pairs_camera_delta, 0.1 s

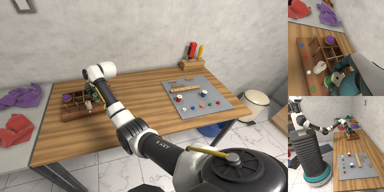R -269 -2 768, -3 72 70, -87 -36 33, 25, tips 15 25 124, 23 64 126, 6 65 125, -10 43 56, -22 42 51. Base. Head -37 43. Camera 1453, 2 -71 -70

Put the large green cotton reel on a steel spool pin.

position x=+1 y=+16 z=+16 rotation rx=-0.6 ry=+0.0 rz=+0.7 grip=-15 thumb thumb_x=+1 thumb_y=+9 thumb_z=-2 index index_x=+0 index_y=-4 index_z=-1 middle middle_x=+0 middle_y=-4 middle_z=-1 ring ring_x=+0 ring_y=+0 ring_z=+0 little little_x=+1 little_y=-1 little_z=+1 | base forward=+0 left=+0 turn_left=+0.0 | head pan=+0.1 tilt=+0.0
